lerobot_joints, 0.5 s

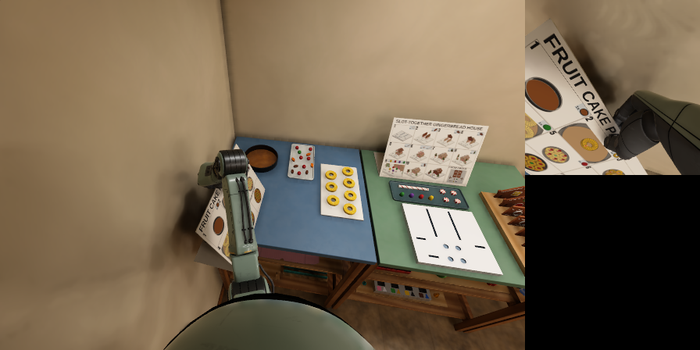R joints -14 22 107 18 -94 -71, 645 195 257, 45 -20 -87, 16 98 -14, 0, tips 19 46 148, 29 61 150, 6 65 150, -16 69 145. Torso joints 827. Base. Camera 108 8 925, 67 5 -74, 7 -100 0
{"j1.pos": -14.4, "j2.pos": 21.8, "j3.pos": 107.4, "j4.pos": 17.6, "j5.pos": -94.2, "j6.pos": -70.9, "grip.pos": 0, "thumb_x.pos": 19.2, "thumb_y.pos": 45.8, "thumb_z.pos": 148.0, "index_x.pos": 28.6, "index_y.pos": 60.7, "index_z.pos": 149.7, "middle_x.pos": 5.5, "middle_y.pos": 64.9, "middle_z.pos": 149.8, "ring_x.pos": -15.6, "ring_y.pos": 69.4, "ring_z.pos": 144.5, "t1.pos": 826.5, "forward.pos": 0.0, "left.pos": 0.0, "turn_left.pos": 0.0}

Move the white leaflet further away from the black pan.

{"j1.pos": -16.8, "j2.pos": 22.3, "j3.pos": 105.0, "j4.pos": 14.7, "j5.pos": -92.6, "j6.pos": -70.1, "grip.pos": 0, "thumb_x.pos": 22.4, "thumb_y.pos": 68.3, "thumb_z.pos": 138.8, "index_x.pos": 26.3, "index_y.pos": 45.9, "index_z.pos": 143.1, "middle_x.pos": 5.8, "middle_y.pos": 59.2, "middle_z.pos": 147.3, "ring_x.pos": -15.8, "ring_y.pos": 67.1, "ring_z.pos": 143.9, "t1.pos": 826.3, "forward.pos": 0.0, "left.pos": 0.0, "turn_left.pos": 0.0}
